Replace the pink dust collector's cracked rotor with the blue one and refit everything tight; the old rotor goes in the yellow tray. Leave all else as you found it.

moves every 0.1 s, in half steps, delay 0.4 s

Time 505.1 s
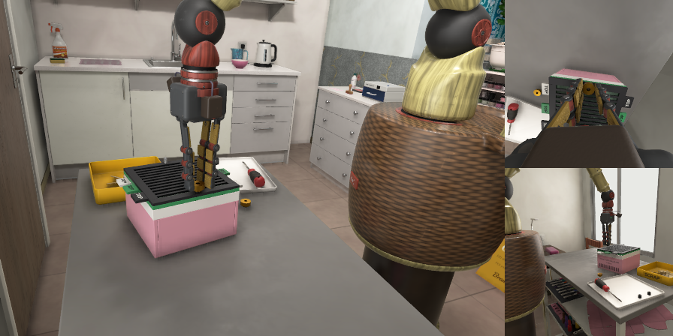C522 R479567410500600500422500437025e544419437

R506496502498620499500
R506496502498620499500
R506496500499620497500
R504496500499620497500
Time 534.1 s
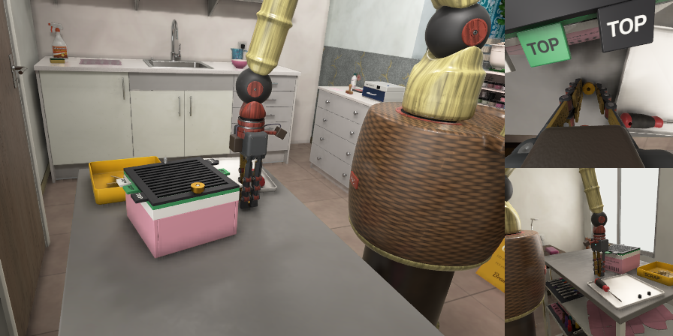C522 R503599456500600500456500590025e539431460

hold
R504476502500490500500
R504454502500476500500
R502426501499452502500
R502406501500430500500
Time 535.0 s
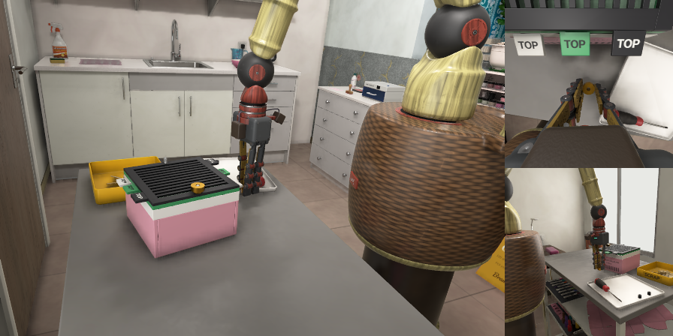C522 R503587456499600500434500575025e545424461

R456422491501404498500
R440442488500404500500
R420462484498406499500
R406476481500408500500
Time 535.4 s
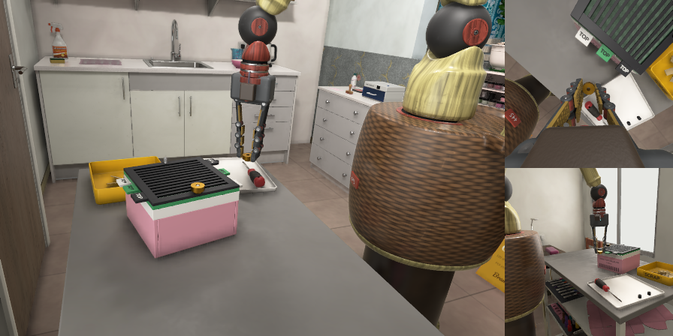C522 R502565456500600500402500519025e558409462

R401488479500410500500
R399494478499412502500
R401496479499416502500
R408496482499422502500
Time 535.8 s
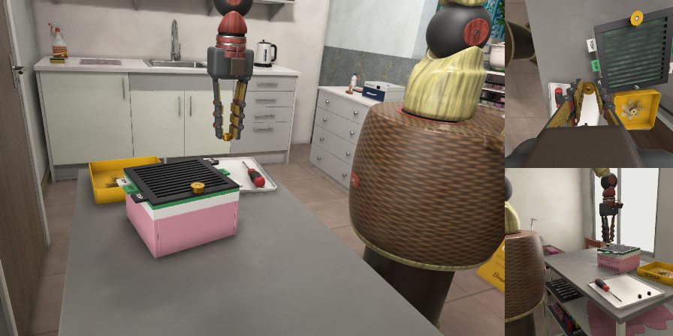C522 R487554452501600500413500450025e559407461

R428496486499436502500
R450496490498456504500
R477496497498478504500
R496494500499492502500
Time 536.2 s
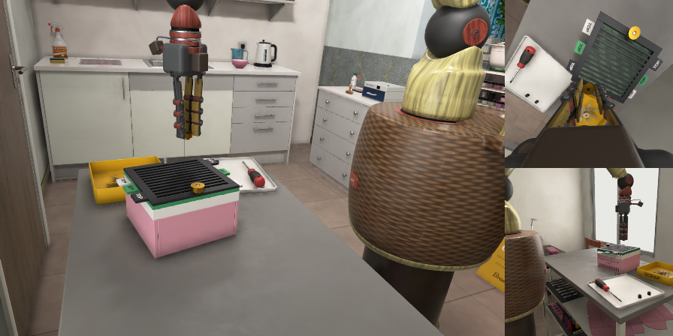C522 R464553447501600501461501408025e546415458

hold
hold
R503510503499502502500
R503524503
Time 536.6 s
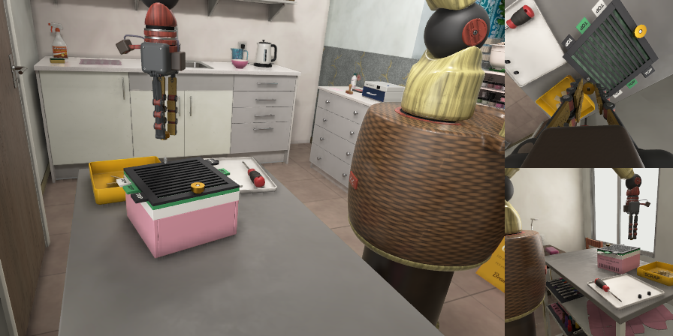C522 R455553444501600500488500401025e539421457

R505532504
R503532503
R506530502
R506524502
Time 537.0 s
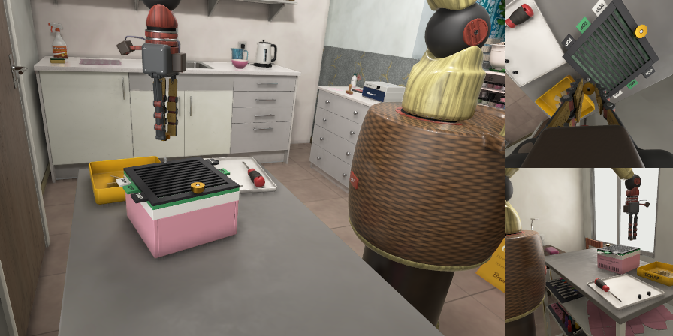C522 R455555445500600500488500401025e539421457

R504512502
hold
hold
R503496503
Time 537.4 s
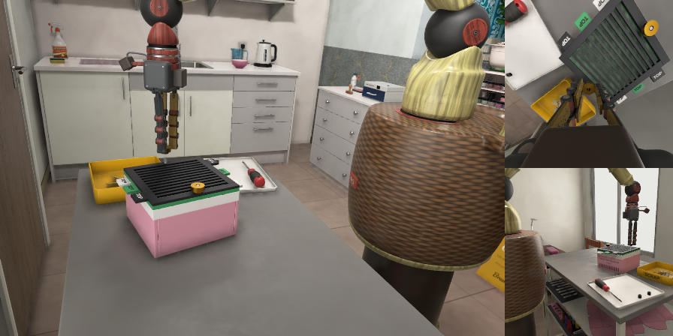C522 R455563445500600500488500401025e536425456

R503502503
R501506503
R502508501
R502508501
R504508502
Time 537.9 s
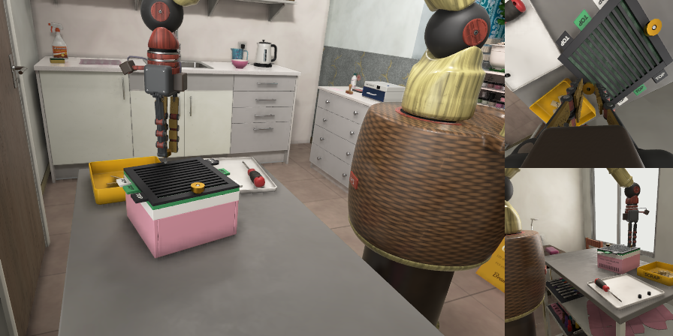C522 R455564445500600500488500401025e535426456

R503506503
hold
R504496502
hold
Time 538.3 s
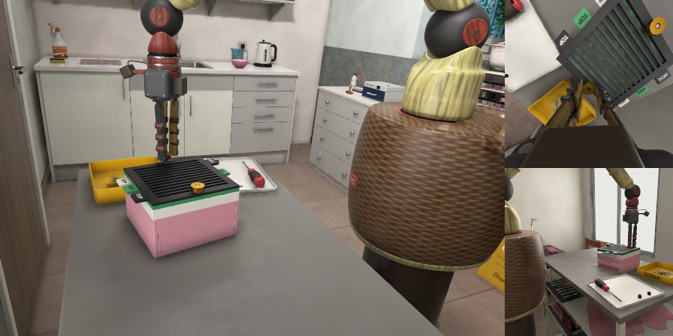C522 R455566445500600500488500401025e534427456

hold
hold
hold
hold
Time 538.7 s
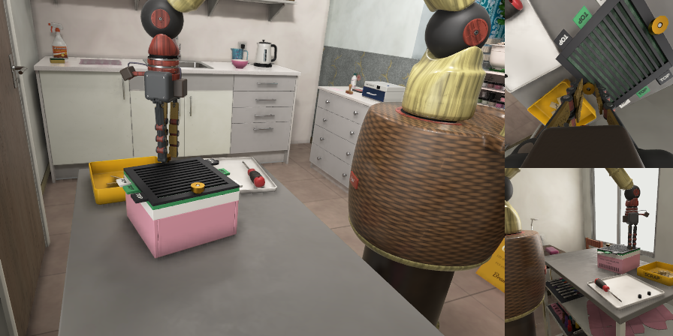C522 R455567445500600500488500401025e534428456

R502496501500550500500
R502496501498598499500
R504496502498616499500
R504496502500620500500
R504496502500620500500
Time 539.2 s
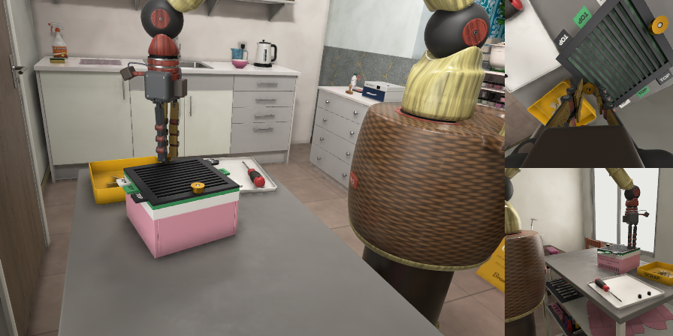C522 R455567445500600500484500401025e534427456

R504496502498620499500
R504496502498620499500
R504496502499620497500
R504496502499618497500
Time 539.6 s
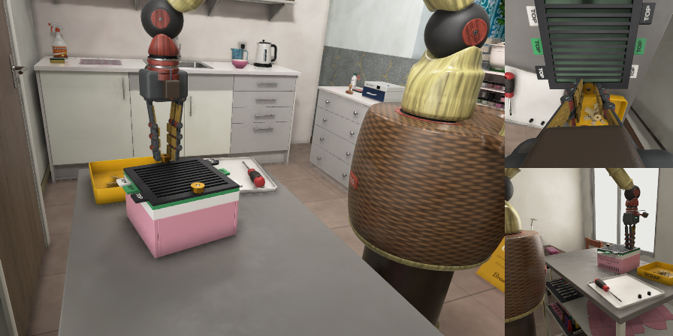C522 R455567445500600500414500449025e534427456

R504496502500618500500
R504496500500620500500
R504496500498620499500
R504496500498620499500
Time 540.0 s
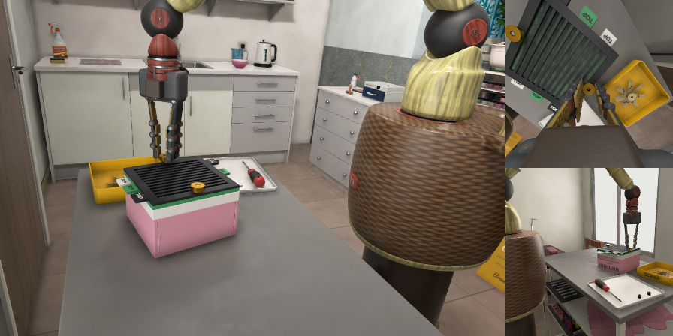C522 R455567445500600500407500536025e534427456

R504496500498620499500
R504496500498618499500
R504496500498618499500
R504496500498620499500
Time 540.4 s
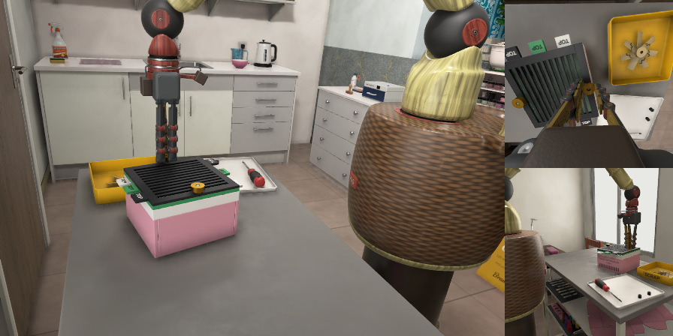C522 R455567445499600501470499595025e534427456

R503496499498620499500
R503496499498620499500
R503496499497618501500
R503496499497618501500
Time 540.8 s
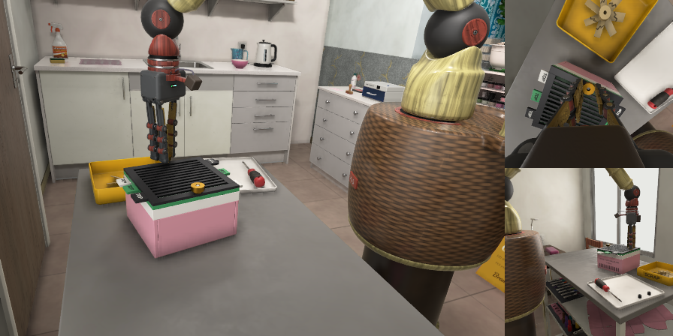C522 R455567445500600501555499583025e534427456

R503496499498620499500
R503496499498620499500
R502496501500620500509
R502496501500620500500
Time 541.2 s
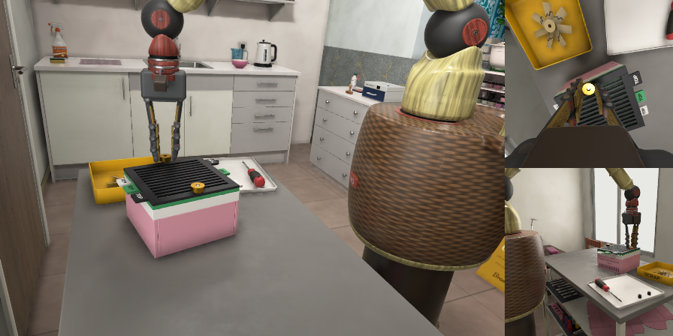C522 R455567445500600500600500509025e534428456

R502496501498610499500
R502496501498570499500
hold
hold
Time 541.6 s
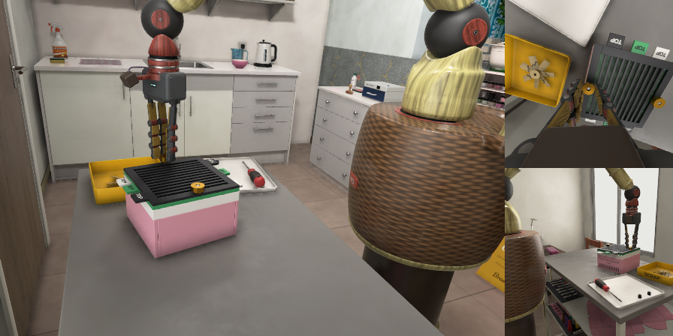C522 R455567445500600501569500427025e534428456

hold
hold
hold
R503498503499454502500
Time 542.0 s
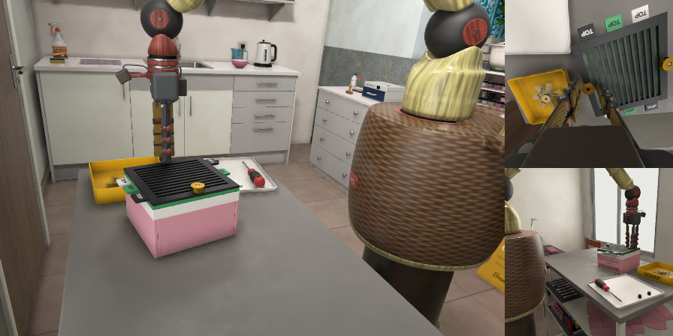C522 R455567445501600500533500406034e534428456

R503498503499406502500
R502496501502388501500
R502496501502388501500
R502496501500388500500
R503496503498388499500
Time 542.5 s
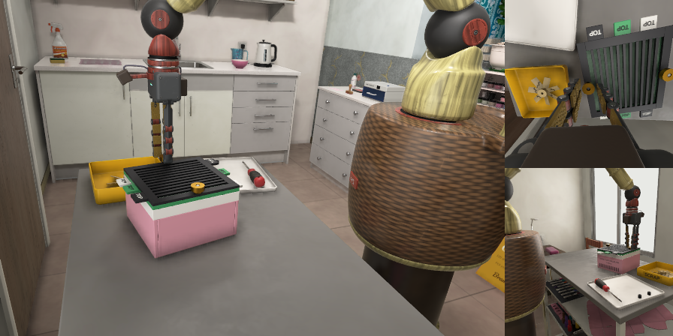C522 R455568445500600500554500416034e534428456

R503496503500388500500
R503496503499388502500
R502496501499388502500
R502496501500388500500
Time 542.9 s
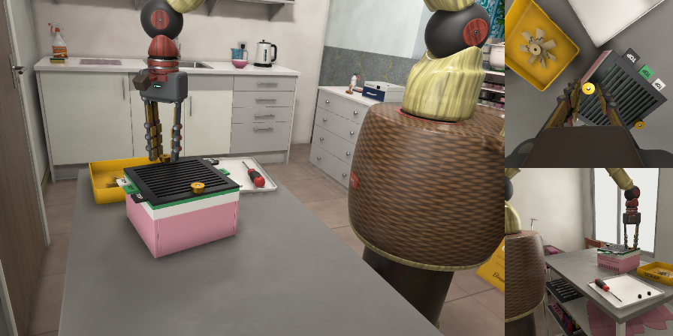C522 R455567445500600500599500485034e534428456

R502496501500388500500
R501496503500388500500
R503498503500388500500
R503498503500388500500
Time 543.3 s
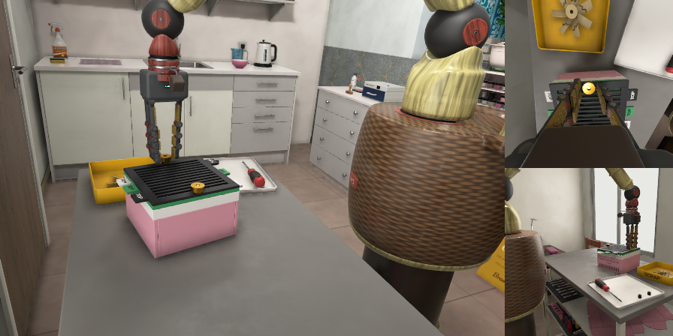C522 R455567445500600500577500564034e534428456

R504496502500388500500
R502496501499388502500
R502496501499388502500
R503496503500388500500
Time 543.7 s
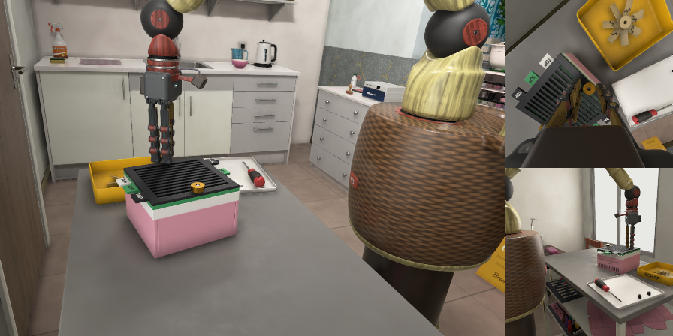C522 R455567445500600500503500600034e534428456

R503496503500388500500
R501498503500388500500
R502496501499388502500
R502496501499388502500
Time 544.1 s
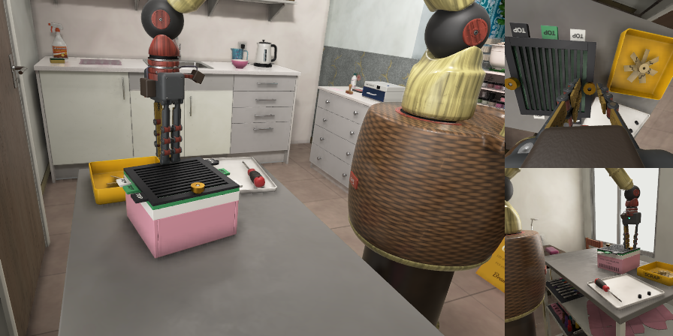C522 R455567445500600500427500569034e534428456

R503496503500388500500
R503496503500388500500
R502496501499388502500
R504498502499388502489
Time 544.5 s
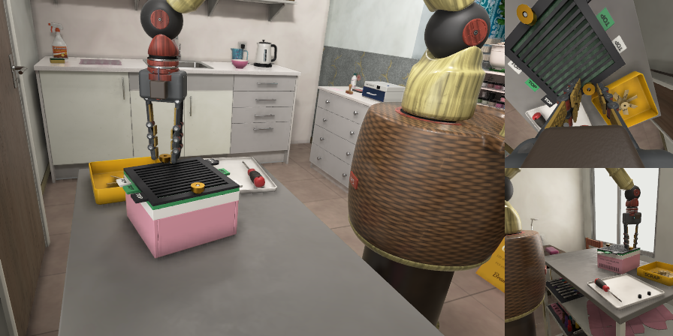C522 R455567445500600500400500492034e534428456

R504498502500388500500
R501496503500396500500
R501496503499434502500
R503496503499484502500
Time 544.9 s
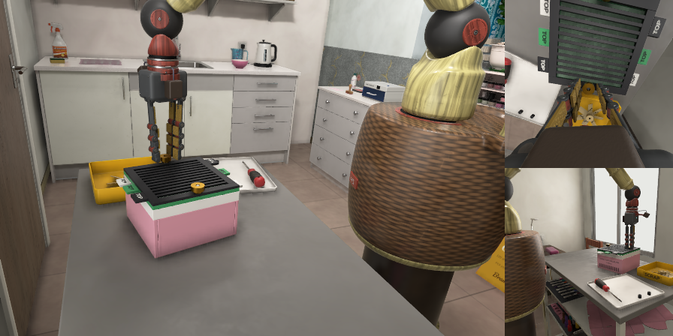C522 R455567445500600500440500420034e534428456

R504496502500544500500
R502496501500590500500
R502496501500608500500
R502496501500612500500
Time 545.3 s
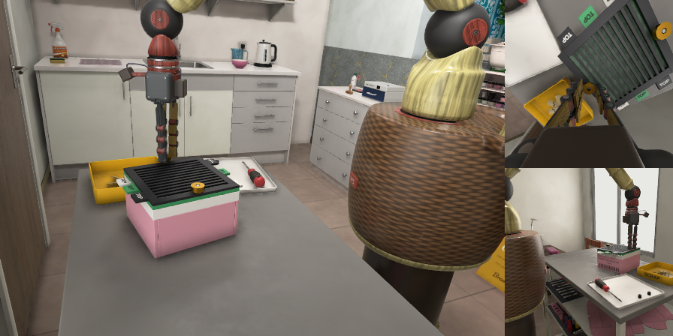C522 R455567445500600500496500400025e534428456

R502496501498612499500
R502496501498612499500
R502496501500612500500
R504496502500612500500
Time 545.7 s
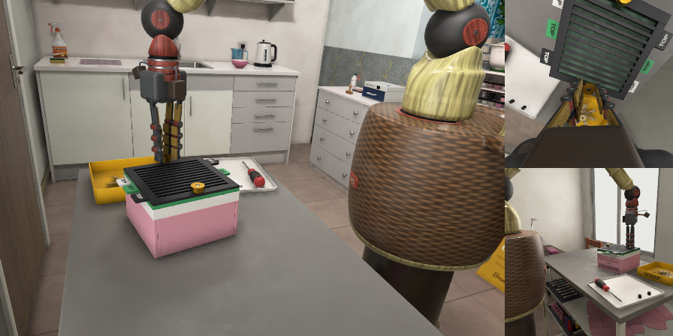C522 R455567445500600500437500423025e534428456

R504496502500614500500
R504496502498614499500
R504496502498612499500
R504496502498612499500
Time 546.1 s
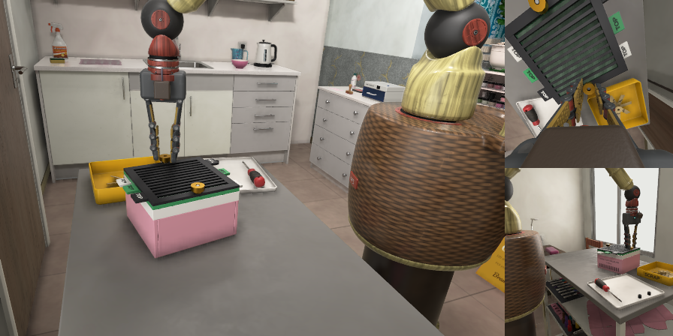C522 R455567445500600500400500496025e534428456

R504496502500612500500
R504496502498612499500
R504496502498612499500
R504496502498612499500
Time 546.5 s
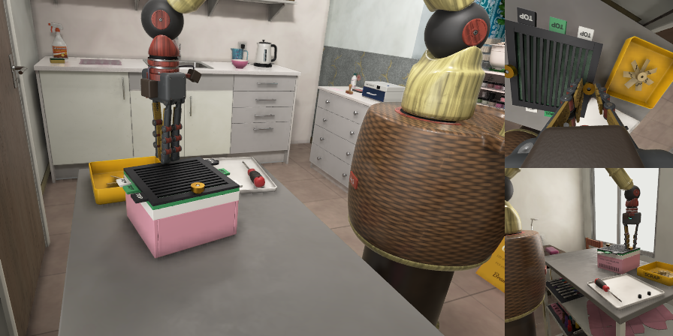C522 R455568445500600500431500572025e534428456

R504496502498612499500
R504496500498614499500
R504496500498614499500
R504496500498612499500
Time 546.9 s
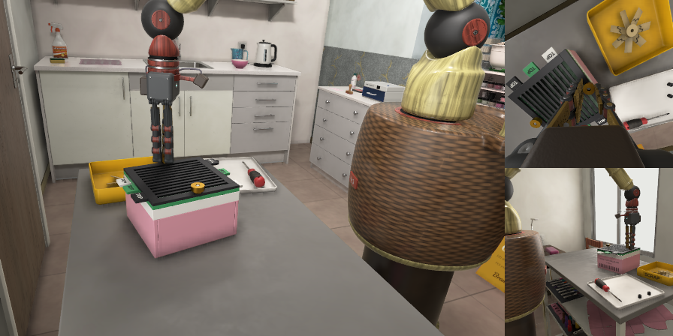C522 R455568445500600500508500600025e534428456

R504496500498612499500
R504496500498612499500
R504496500498612499500
R503496499498612499500
